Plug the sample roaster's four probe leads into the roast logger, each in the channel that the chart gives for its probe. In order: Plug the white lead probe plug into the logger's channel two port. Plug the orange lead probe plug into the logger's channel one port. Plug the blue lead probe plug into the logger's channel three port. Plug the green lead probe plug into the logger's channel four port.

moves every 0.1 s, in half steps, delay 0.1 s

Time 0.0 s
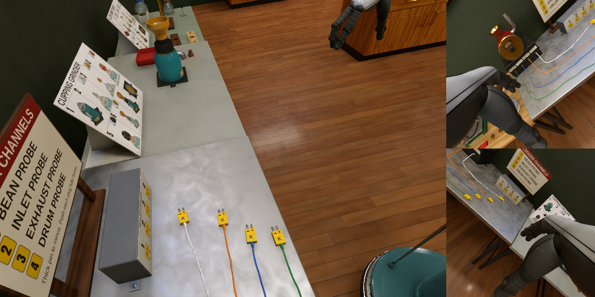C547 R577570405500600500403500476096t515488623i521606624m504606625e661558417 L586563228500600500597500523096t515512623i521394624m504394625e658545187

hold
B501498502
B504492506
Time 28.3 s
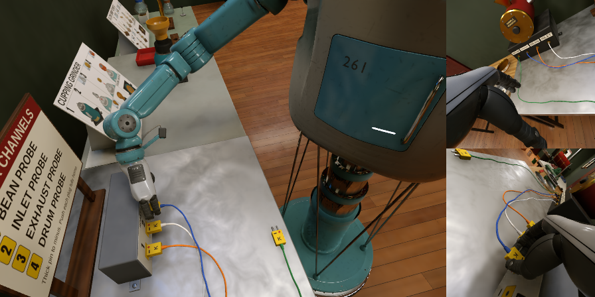C547 R443637333495600498530499405019t518529624i522563626m504562625e471573415 L553589259500600500569500573096t515512623i521394624m504394625e631578267

R502500499501512502500
hold
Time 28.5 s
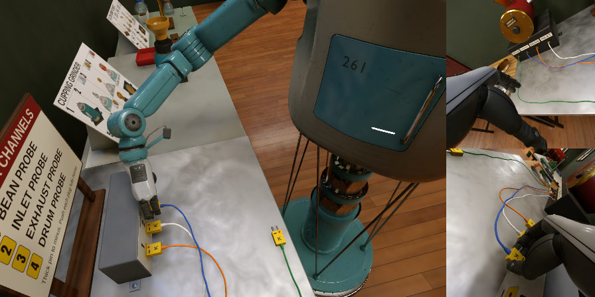C547 R444637333494600498524500403019t516528624i521562626m504562625e471573417 L552589259500600500569500573096t515512623i521394624m504394625e631578267

hold
R496500501500500500500t499521493i499485494m500492497
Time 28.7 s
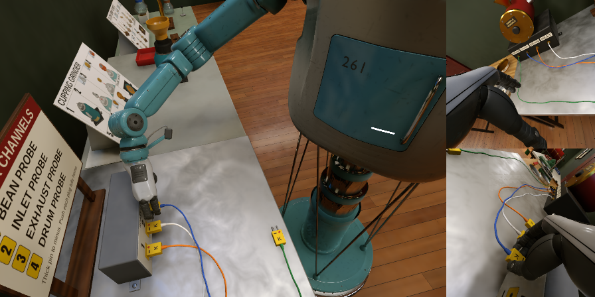C547 R444637333494600498524500403019t515528624i521562626m504562625e471573418 L552589259500600500569500573096t515512623i521394624m504394625e631578267

Rt500507498i500495498m500497499
R496498499t500499500i500501500m500501500
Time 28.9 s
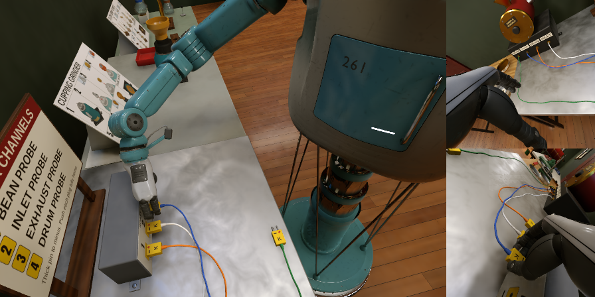C547 R444637333494600498524500403019t515528624i521562626m504562625e471573418 L552589259500600500569500573096t515512623i521394624m504394625e631578267

R498494501t500499500i500501500
R510478499t499499500i500502500m500502500
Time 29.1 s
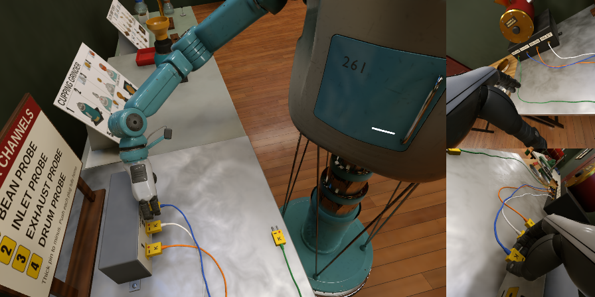C547 R443636333494600498524500403022t516526624i522563626m504563626e471573418 L552589259500600500569500573096t515512623i521394624m504394625e631578267

R530462496500502500500t499498500i500502500m500502500
R563458488500508500500t500495500i500507500m500506500
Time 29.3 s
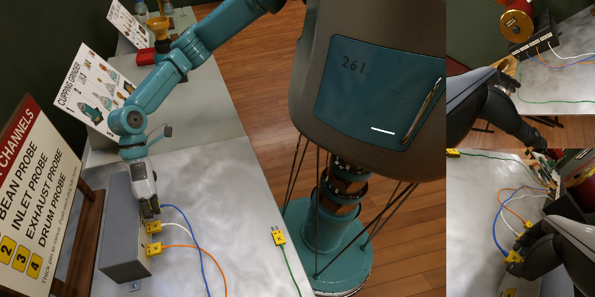C547 R445633333494600498523500403023t515526624i521564626m504564625e471573419 L552589259500600500569500573096t515512623i521394624m504394625e631578267

R591462483502518499500t500490500i500512500m500511500
R602472478502530499500t500489500i500513500m500513500
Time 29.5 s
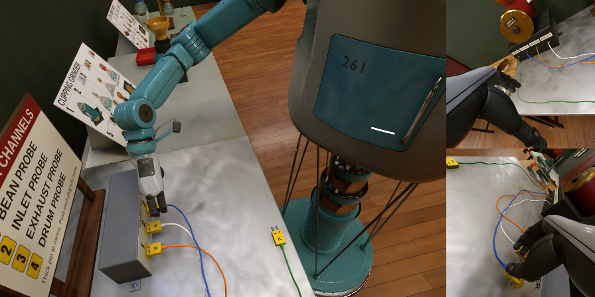C547 R452629331493600499519500402029t515523624i521568626m504567626e471572421 L552589259500600500569500573096t515512623i521394624m504394625e631578267

R602482478500542500500t500492500m500510500
R597490475499550498500t500496500
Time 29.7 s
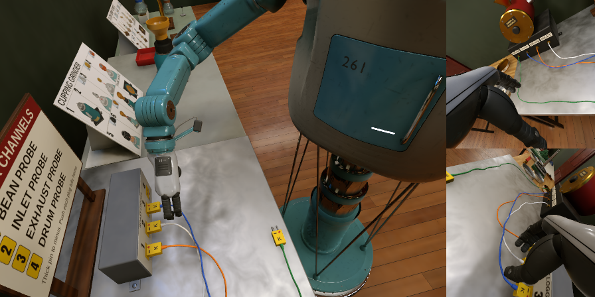C547 R463626329493600500507501400045t515516624i521577626m504576626e472572423 L552589259500600500569500573096t515512623i521394624m504394625e631578267

R591494476499554498500
R585496478500556500500
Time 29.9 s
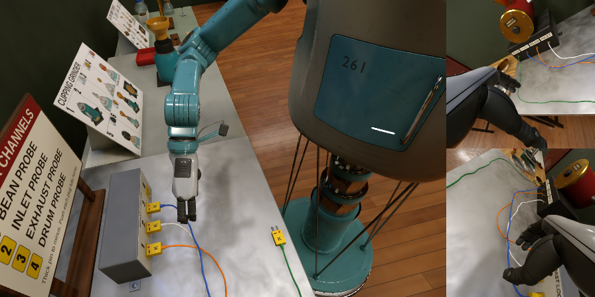C547 R473626326494600501489501401050t515514624i521579626m504579626e475576423 L552589259500600500569500573096t515512623i521394624m504394625e631578267

R583498478501556502500
R581500477501558502500
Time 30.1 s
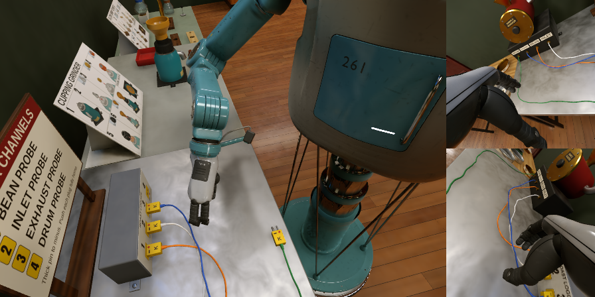C547 R482625324494600503469501405050t515514624i521579626m504579626e480583419 L552589259500600500569500573096t515512623i521394624m504394625e631578267

R579504477500558500500
R579506477500560500500
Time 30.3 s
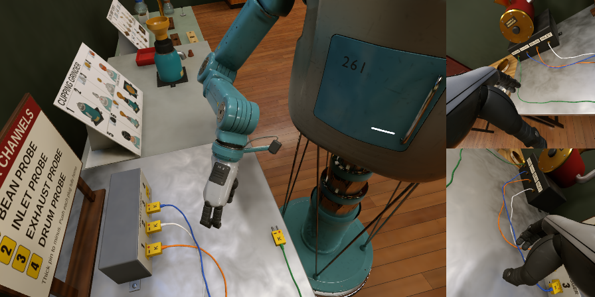C547 R491625321495600504450500414050t515514624i521579626m504579626e486590412 L552589259500600500569500573096t515512623i521394624m504394625e631578267

R577508480501560502500
R577510480501558502500
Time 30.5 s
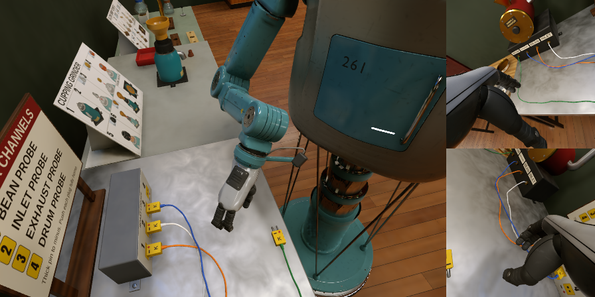C547 R499626319496600504432500427050t515514624i521579626m504579626e495596405 L552589259500600500569500573096t515512623i521394624m504394625e631578267

R575514480502558501500
R575518480502558501500
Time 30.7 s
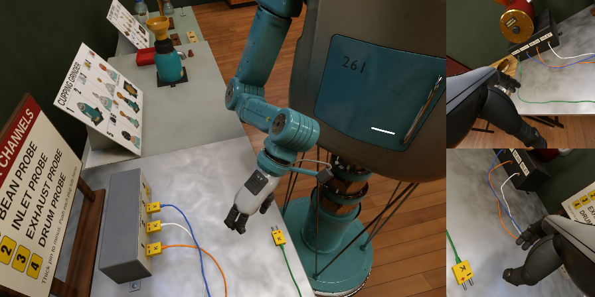C547 R507627317497600505418500443050t515514624i521579626m504579626e505600397 L552589259500600500569500573096t515512623i521394624m504394625e631578267

R572520481502556501500e587504436
R554522486501544502500e555496450
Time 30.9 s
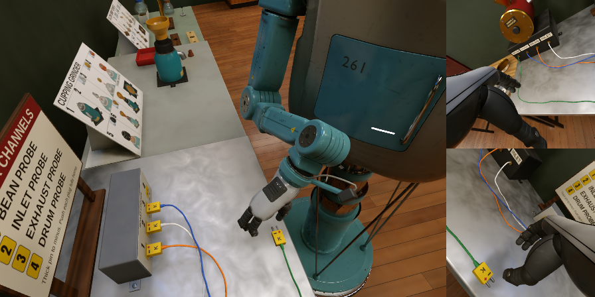C547 R515629315498600507408500462050t515514624i521579626m504579626e515602389 L552589259500600500569500573096t515512623i521394624m504394625e631578267

R532520489500528500500e532496471
R513514495500512500500
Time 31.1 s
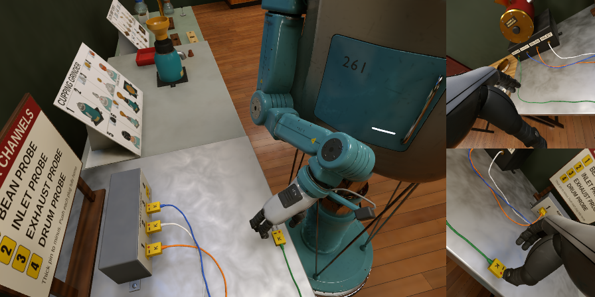C547 R520631313498600507403500476050t515514624i521579626m504579626e522602384 L552589259500600500569500573096t515512623i521394624m504394625e631578267

hold
R500502500500500500500
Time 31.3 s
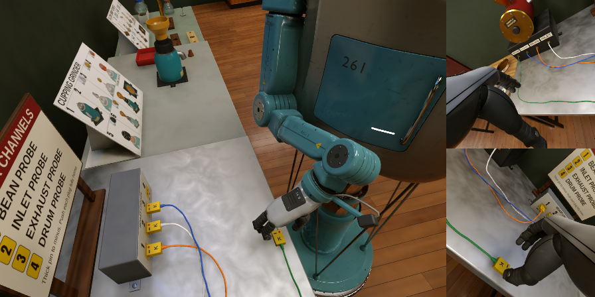C547 R521632313498600507402500479050t515514624i521579626m504579626e524602382 L552589259500600500569500573096t515512623i521394624m504394625e631578267

R500500500
R501504502t500503501i500496500m500497500
R502526506500498500500t500506501i500494500m500495500e488502511
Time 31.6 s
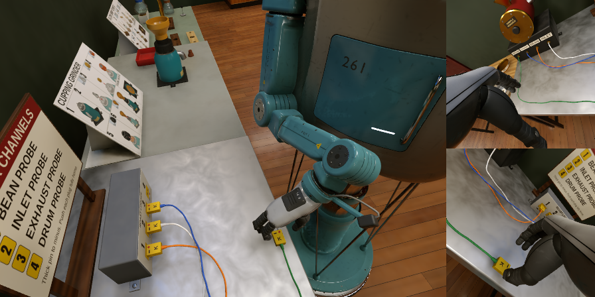C547 R521632313498600507402500479050t515514624i521579626m504579626e524602382 L552589259500600500569500573096t515512623i521394624m504394625e631578267

R501552510500496500500t500505500m500495500e489506520
R498558509t500505500i500494500m500495500e495506520
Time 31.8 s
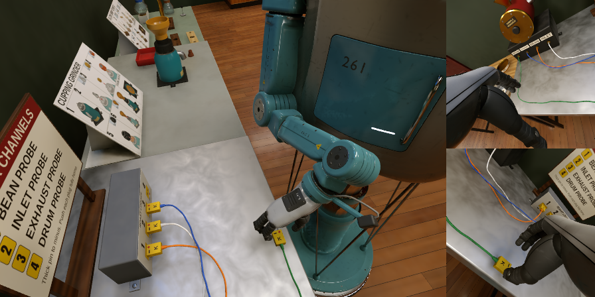C547 R521634313498600507402500479046t515516625i521576626m504577626e523602383 L552589259500600500569500573096t515512623i521394624m504394625e631578267

R501550504t500505500i500494500m500495500
R500536500i500494500m500495500
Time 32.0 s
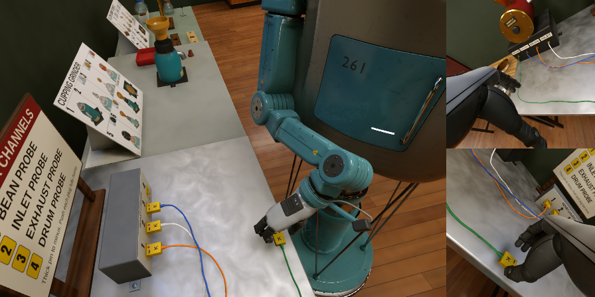C547 R521641314498600507403500478039t515519625i521573626m504574626e523603385 L552589259500600500569500573096t515512623i521394624m504394625e631578267

R500522500t500505500i500493500m500494500
R500512500t500506500i500493500m500494500
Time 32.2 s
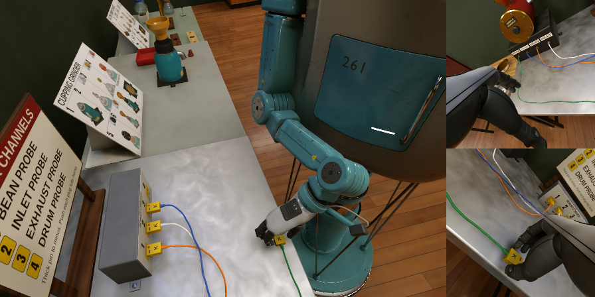C547 R521645314498600507403500478033t515522625i521569626m504571626e523603386 L552589259500600500569500573096t515512623i521394624m504394625e631578267

R500506500t500506500i500493500m500494500
Rt500506500i500493500m500494500
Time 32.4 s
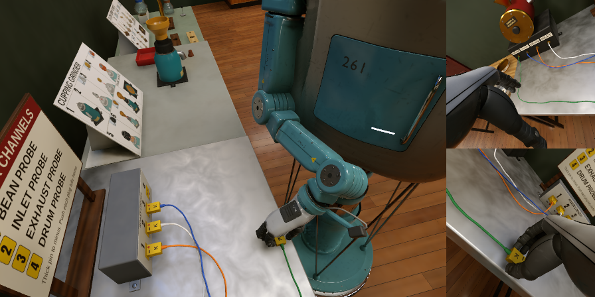C547 R521646314498600507403500478026t515525625i521565626m504567626e523603386 L552589259500600500569500573096t515512623i521394624m504394625e631578267

Rt500501499i500497499m500494499
Rt500507498i499494498m500498499
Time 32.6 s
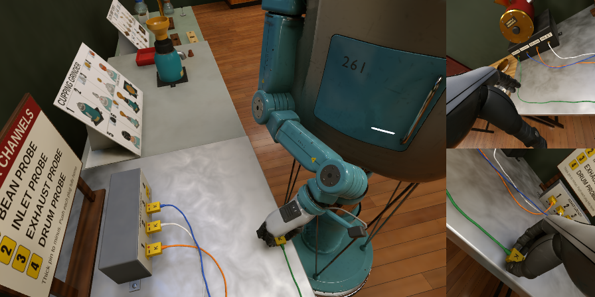C547 R521646314498600507402499478022t515526625i521563627m504564626e523603386 L552589259500600500569500573096t515512623i521394624m504394625e631578267

R501498502t501518495i499487496m500496498
R493480506t502529490i499482493m500494497
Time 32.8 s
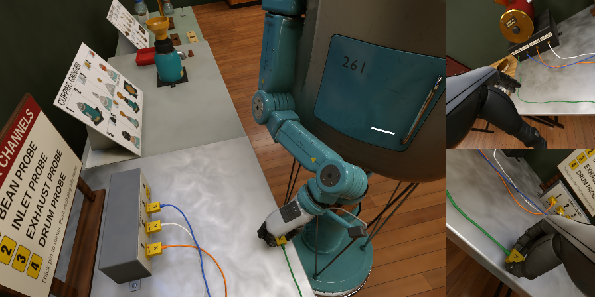C547 R521646314498600507403500478022t515525625i521562626m504562626e523603386 L552589259500600500569500573096t515512623i521394624m504394625e631578267

R482460509499498498500t503531488i499480492m500491496
R458446521500486500500i499480492
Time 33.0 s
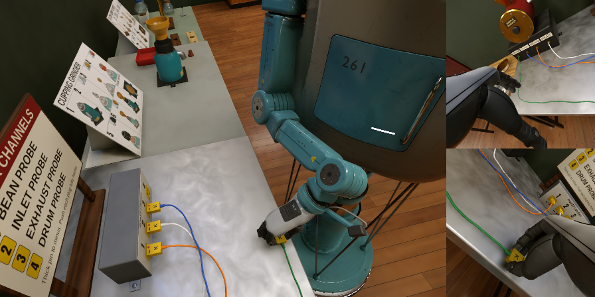C547 R521645314498600507403500478020t515527625i521562626m504563625e523603386 L552589259500600500569500573096t515512623i521394624m504394625e631578267

R434442534500472500500t504530489m501490496
R420452542500460500500e406488566
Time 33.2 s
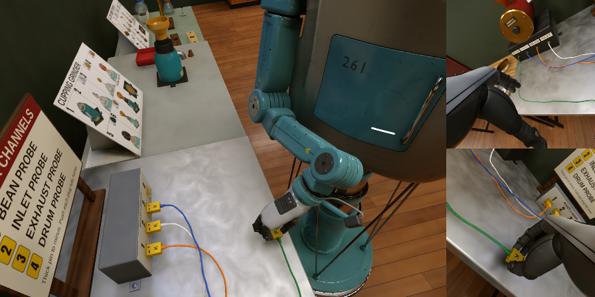C547 R517639316498600507404500474019t515528624i522561626m504563625e519603389 L552589259500600500569500573096t515512623i521394624m504394625e631578267

R418468542500450500500i498480492e399478578
R419478540500444500500e401466586
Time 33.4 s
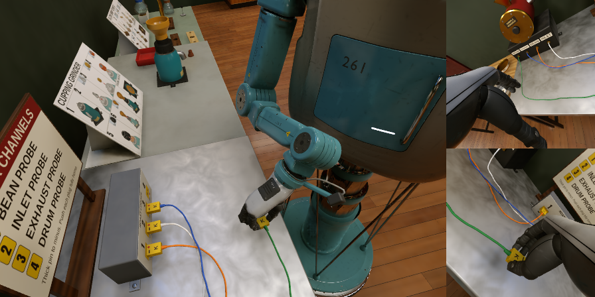C547 R509634321497600506408500460019t515528624i522561626m505563625e510602396 L552589259500600500569500573096t515512623i521394624m504394625e631578267

R423484539502444499500e406454591
R423488539500444500500e410440592
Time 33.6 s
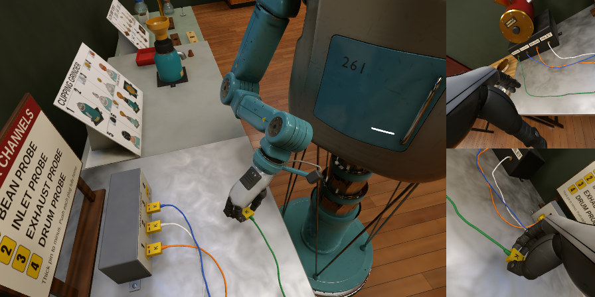C547 R500631325496600506418500442019t515528624i522561626m505563625e499599405 L552589259500600500569500573096t515512623i521394624m504394625e631578267

R423492539500442500500e417428592
R423496539500442500500e424416588
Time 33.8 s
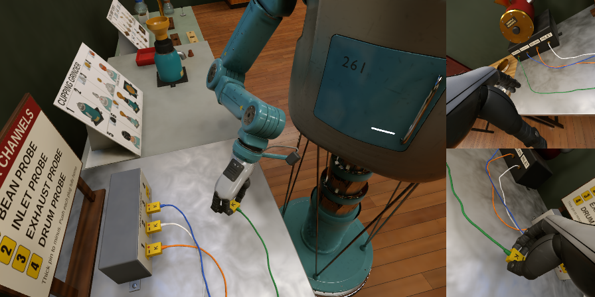C547 R492630330495600505432500427019t515528624i522561626m505563625e490593415 L552589259500600500569500573096t515512623i521394624m504394625e631578267

R423500537499442498500
R423504537499442498500
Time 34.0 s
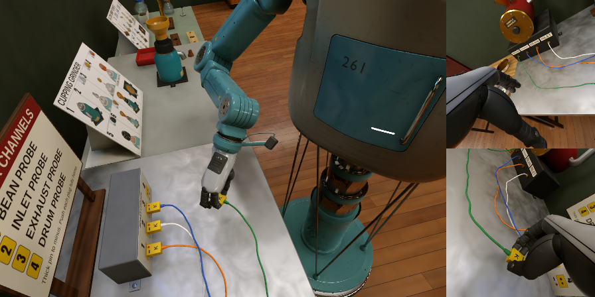C547 R484629334493600504449500414019t515528624i522561626m505563625e482584424 L552589259500600500569500573096t515512623i521394624m504394625e631578267

R421506537499442498500
R418508536499444498500t505530489
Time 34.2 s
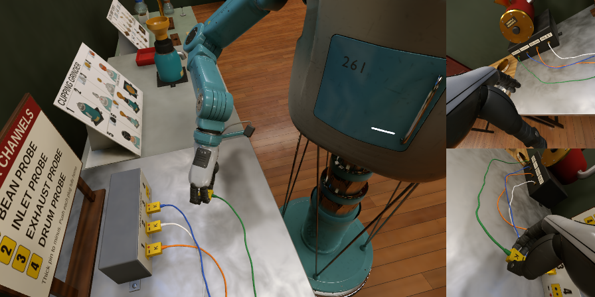C547 R476630338493600503469500405019t515528624i522561626m505563625e476574432 L552589259500600500569500573096t515512623i521394624m504394625e631578267

R414512535499446498500
R411518532500450500500
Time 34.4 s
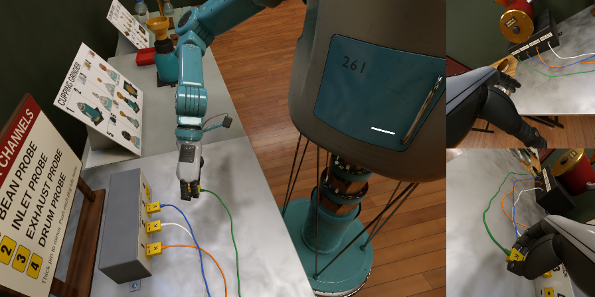C547 R468630342493600501489501401019t515528624i522561626m505563625e472566436 L552589259500600500569500573096t515512623i521394624m504394625e631578267

R413522529500456500500
R430524518500470500500
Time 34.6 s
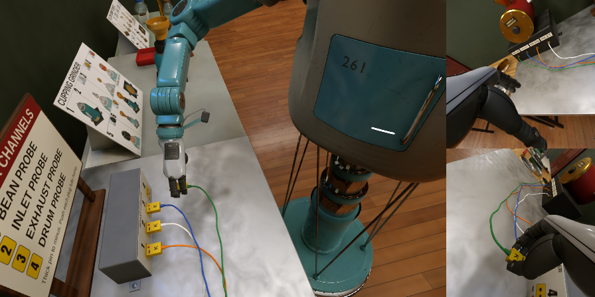C547 R459632346493600500508501400019t515528624i522561626m505563625e470560436 L552589259500600500569500573096t515512623i521394624m504394625e631578267

R451522509498486501500
R474516503
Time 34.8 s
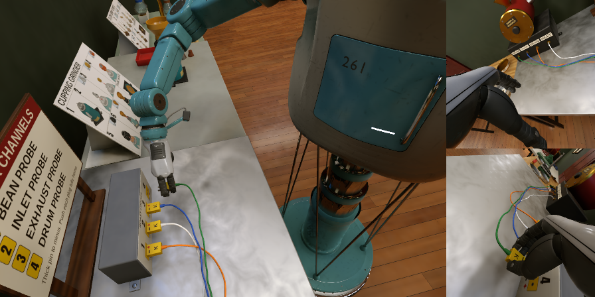C547 R451635348493600499519500402019t516528624i522561626m505563625e469560434 L552589259500600500569500573096t515512623i521394624m504394625e631578267

R490508501500498500500
hold
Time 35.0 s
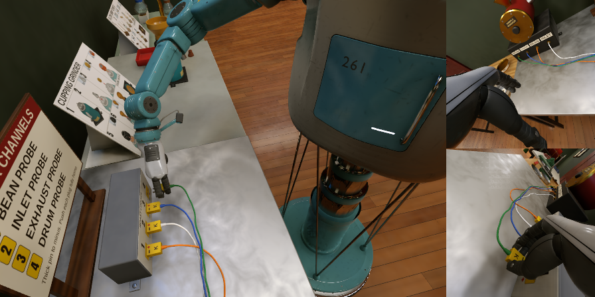C547 R447636348493600498521500402019t516528624i522561626m505563625e469562433 L552589259500600500569500573096t515512623i521394624m504394625e631578267

hold
hold
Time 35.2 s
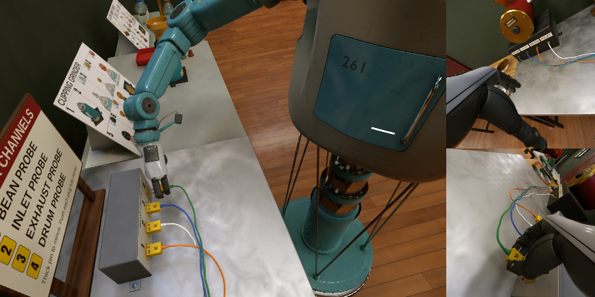C547 R447637348493600498522500402019t516528624i522561626m505563625e469562433 L552589259500600500569500573096t515512623i521394624m504394625e631578267

hold
R492500500500504500500
R483498498500506500500
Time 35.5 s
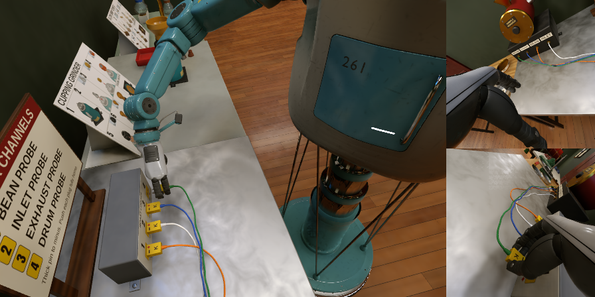C547 R447637348493600498521500402019t516528624i522561626m505563625e469562433 L552589259500600500569500573096t515512623i521394624m504394625e631578267

R479498497498506501500
R480500495498502501500
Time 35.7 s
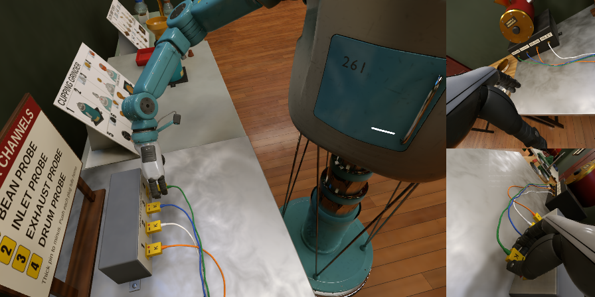C547 R445637348493600498519500402019t516528624i522561626m505563625e469562432 L552589259500600500569500573096t515512623i521394624m504394625e631578267

R481500497500494500500
R478500495500488500500
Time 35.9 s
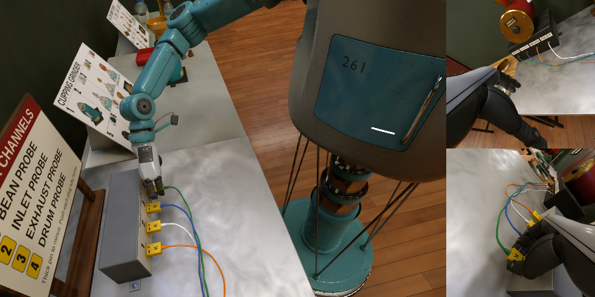C547 R443637348493600498519499402019t516528624i522561626m505563625e469563431 L552589259500600500569500573096t515512623i521394624m504394625e631578267

R474500496501488502500
R475500498501488502500
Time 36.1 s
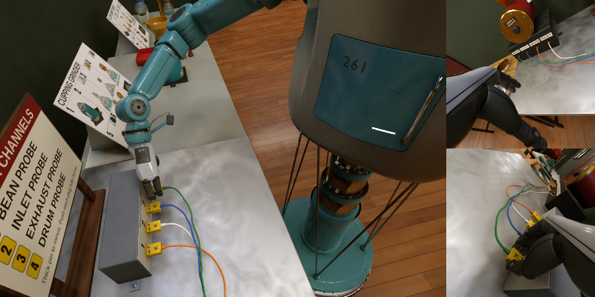C547 R442637347494600498524499403019t517528625i522562626m505562625e469563430 L553589259500600500569500573096t515512623i521394624m504394625e631578267

R477498500501486502500
R475498500499486502500i497478491
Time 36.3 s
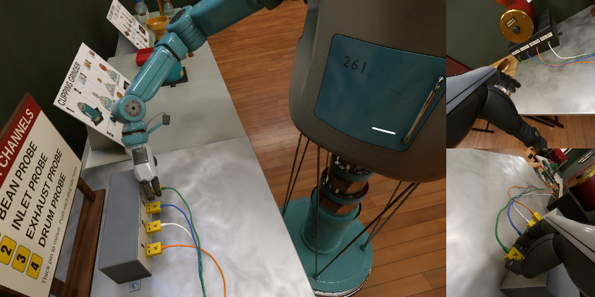C547 R441637347494600498529499404019t520529625i523562626m505562625e468564428 L553589259500600500569500573096t515512623i521394624m504394625e631578267

R475498500499488502500
R477500500499492502500t497528489
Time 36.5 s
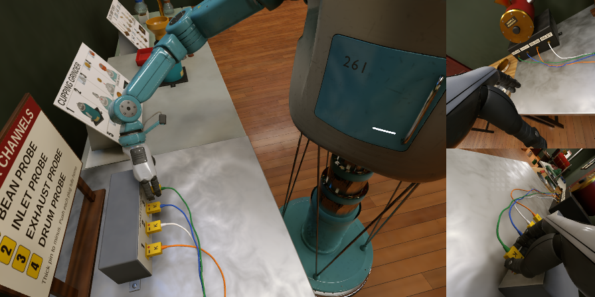C547 R440637347494600497534499406018t521529624i522563626m505562625e468565426 L553589259500600500569500573096t515512623i521394624m504394625e631578267

R485500500501506502500
R489500499501522504500
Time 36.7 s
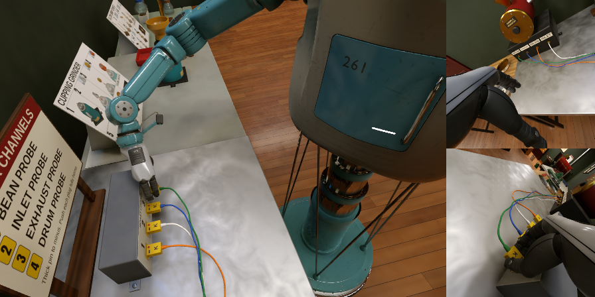C547 R439637347495600497536499407018t521530624i520563626m505562625e468565425 L553589259500600500569500573096t515512623i521394624m504394625e631578267

R496500501501526504500t496528489
R504500501499522502500
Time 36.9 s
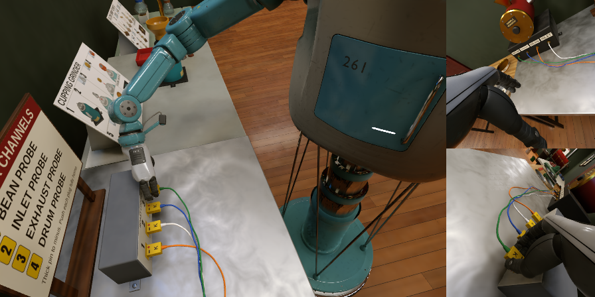C547 R440637347494600498528500404018t520529624i520563626m505562625e468565426 L553589259500600500569500573096t515512623i521394624m504394625e631578267

R504500501499514502500
hold
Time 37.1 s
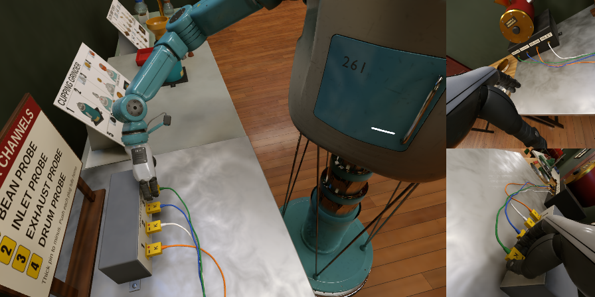C547 R440637347493600498521499402019t517529624i520562626m505563625e468564428 L552589259500600500569500573096t515512623i521394624m504394625e631578267

hold
hold
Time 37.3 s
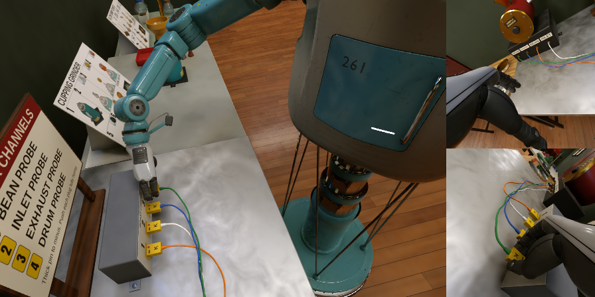C547 R440637347493600498520499402019t516528624i520562626m505563625e468564429 L552589259500600500569500573096t515512623i521394624m504394625e631578267

R498500499t500515496i500489497m500495498
Rt501500500i500500501m500499500
R498498499t500499500i500501500m500501500
R498494501t500499500i500502500m500502500
R505476503t499499499i500502499m500502499
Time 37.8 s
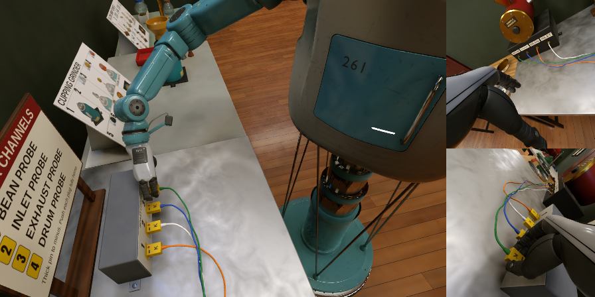C547 R440636347493600498520499402022t517526625i520563627m504564626e468564429 L552589259500600500569500573096t515512623i521394624m504394625e631578267

R516454504500502500500t499498499i500503499m500503499
R533434508500508500500t499493500i500509499m500508500
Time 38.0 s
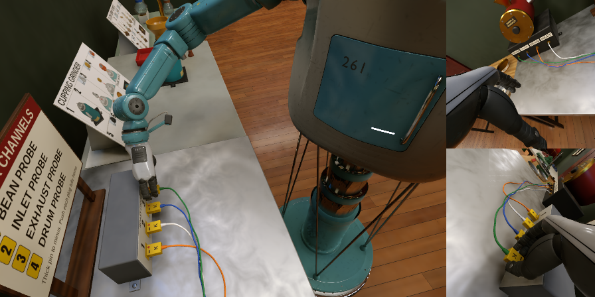C547 R440635347492600498520499402024t517526625i520565626m504565625e468562430 L552589259500600500569500573096t515512623i521394624m504394625e631578267

R549422512499518498500t499489500i500513499m500513500
R557426514501532498500t499490500i501512500m500512500
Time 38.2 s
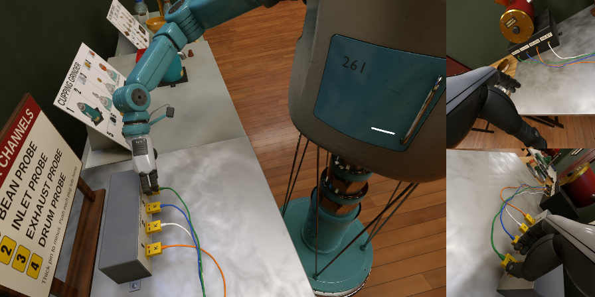C547 R443628348492600498518499402029t516524624i520567626m504568625e468558434 L552589259500600500569500573096t515512623i521394624m504394625e631578267

R562438515502540499500m500507500
R570446515499542498500
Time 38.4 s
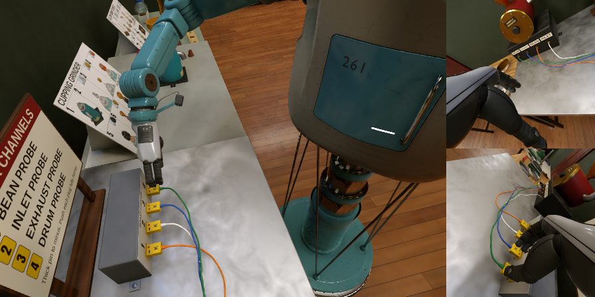C547 R449620349492600499507500400045t515517624i520576625m504577625e468553440 L552589259500600500569500573096t515512623i521394624m504394625e631578267

R574448516498536499500
R564460514498524499500
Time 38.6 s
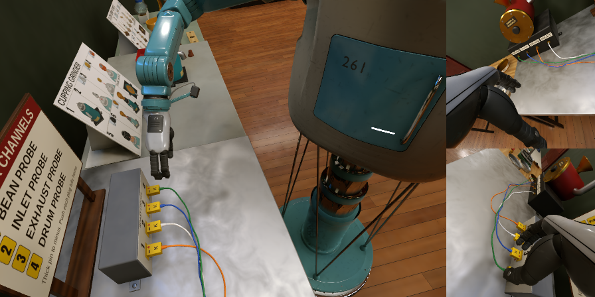C547 R456614351492600501492500400049t515515624i521579626m504579625e469548444 L552589259500600500569500573096t515512623i521394624m504394625e631578267

R546474511499512498500
R522488507
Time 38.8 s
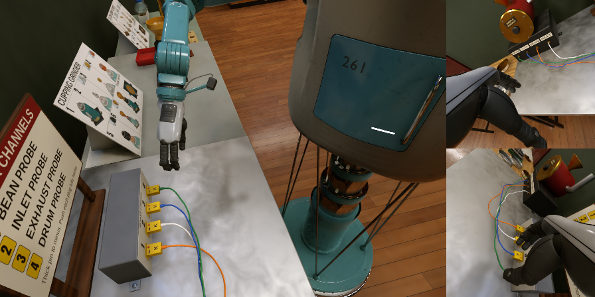C547 R464609352492600500482499402050t515514624i521579626m504579625e470545447 L552589259500600500569500573096t515512623i521394624m504394625e631578267

R507496502
hold
